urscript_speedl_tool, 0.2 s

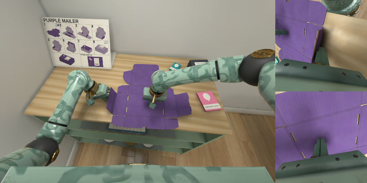R 70 583 323, -13 99 2, -99 -13 7, 1. L -153 573 333, 47 88 -3, -88 47 5, 0. Base. Head 0 55. Camera 1398, 0 82 57, 100 0 0

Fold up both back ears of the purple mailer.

speedl(in_tool([0.000, 0.000, 0.000, 0.00, 0.00, 0.00]), a=5) # right
rq_move(243) # right
speedl(in_tool([0.000, -0.043, -0.038, 0.00, 0.00, 0.00]), a=5) # left
rq_move(255) # left
set_base([0.000, 0.000, 0.00])
set_head([0.00, 0.00])
